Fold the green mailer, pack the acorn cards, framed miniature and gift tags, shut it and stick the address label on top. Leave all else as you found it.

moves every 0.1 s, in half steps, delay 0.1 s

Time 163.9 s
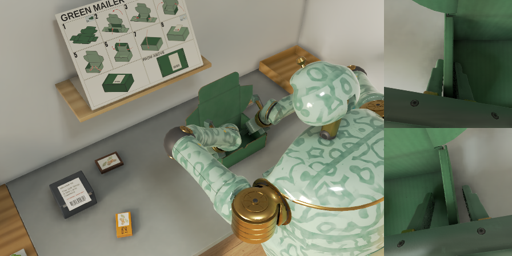C544 R552801550469585543578498562046e635727537 L510801519469585542590512542014e489713451

L500528500
hold
L500528500
hold
hold
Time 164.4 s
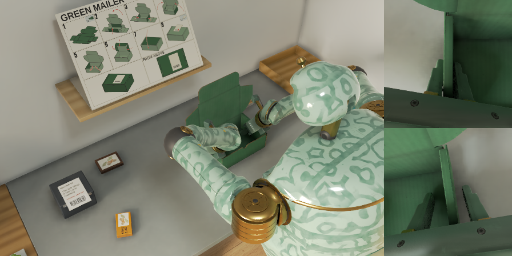C544 R552801550469585543578498562046e635727537 L510801519470586541590512542014e489713451

L498528501502500506510
L498530501502500506507
L498532501
L498532501e506532501
Le506534501
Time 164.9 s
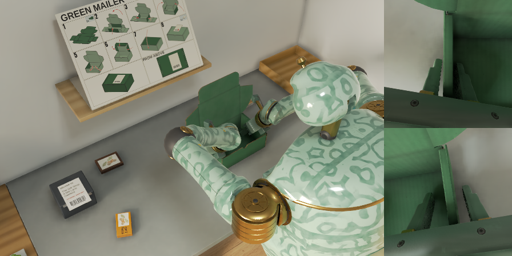C544 R552801550469585543578498562046e635727537 L510801519470586541590512541021e489714451

L500502503500500500500e500500500
hold
hold
hold
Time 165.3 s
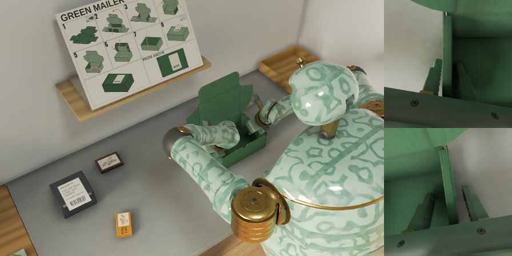C544 R552801550469585543579498562046e635727537 L510801519472588539591511541021e489714451

L499504498
R500502500 L499504498502500503513
L499502498507492502500
L496500498513482501512
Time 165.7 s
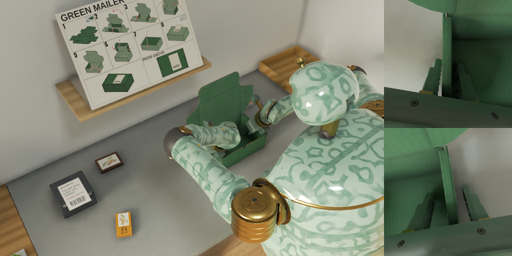C544 R552801550469585543579498562046e635727537 L510801519469586540589512543034e489714451

L498498497515476497500
L500498497514474492500
L502500499510482493500
hold
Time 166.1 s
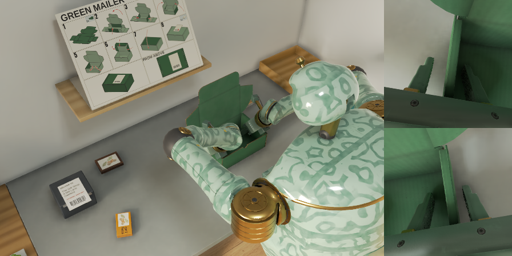C544 R552801550469585543578498562046e635727537 L510800519467585542582504557046e488715450

L499500498
hold
R500500500500500500474 L500500500501498502474
R500500500498500501500 L500500500503496498500
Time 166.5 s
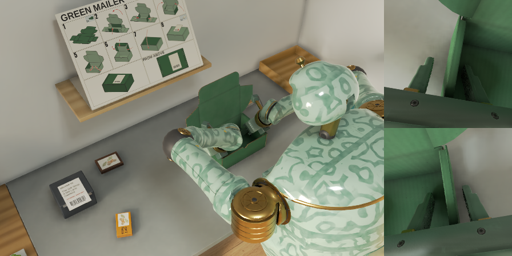C544 R552801550469585543579498562045e635727537 L510800519466584542581504558038e488715450

R500502500497500502500 L500498500504490495500
R500502500498500504500 L500498500504490495500
hold
hold
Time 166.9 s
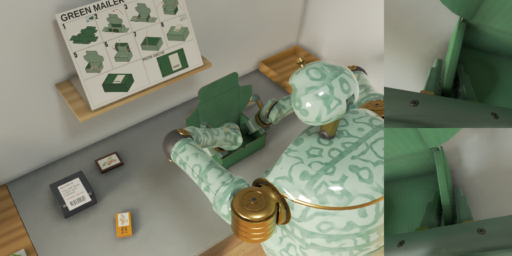C544 R552802551467585542579500562020e636727537 L510800519467584542578500563020e488715450

R500500500500500500487 L500498500500500500487
hold
hold
L501500502500500500500
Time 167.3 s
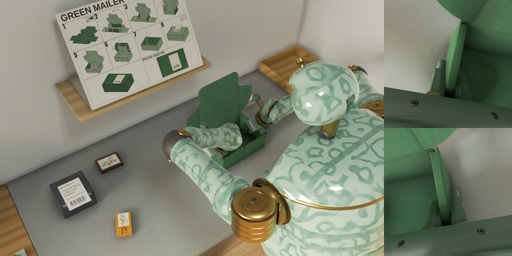C544 R552802551468585542579499561009e636727537 L510800519467584542578500562010e488715450

hold
R495498489498498501497 L499498498
R493496483 L497494492
R486494471 L489492478e487484492
R478492457 L482494466
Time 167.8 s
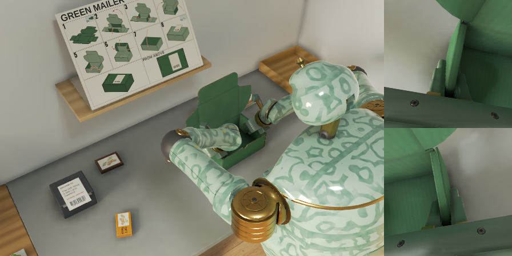C544 R552801550468585542579499561009e635728537 L509799517467585542579500562010e486714448

R469494441 L473494450
R462498428 L465498439
R460498425 L463500436
R464500430e451516494 L467502438
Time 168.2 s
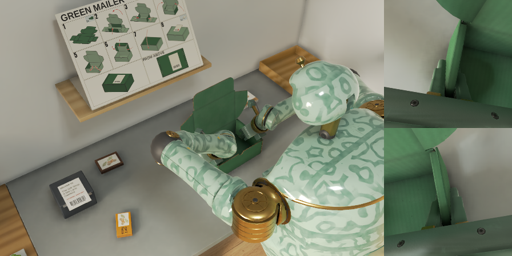C544 R545801539468585543580499561009e626731536 L503799506467584542579500562009e477711441

R469502441 L473502450e461512454
R477504455 L480504463e469518461
R485504469 L489506478
R491504482498496501533 L496504491500498500533
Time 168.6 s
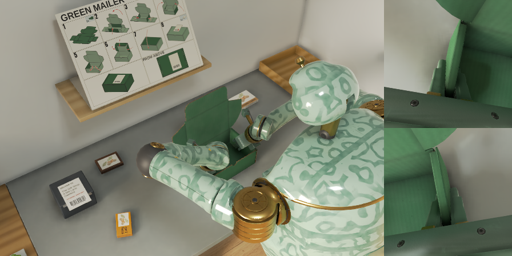C544 R540802529468585543579499561009e619734535 L497800496467584542579500562009e470714433

hold
L499500498
hold
hold
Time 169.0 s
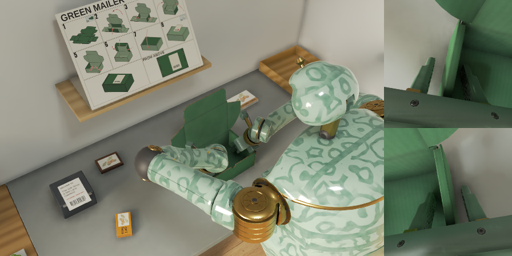C544 R539802527468585541579500562042e619734535 L497800495467584542578500562042e470714433

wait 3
L502498499
L503496498
hold
hold
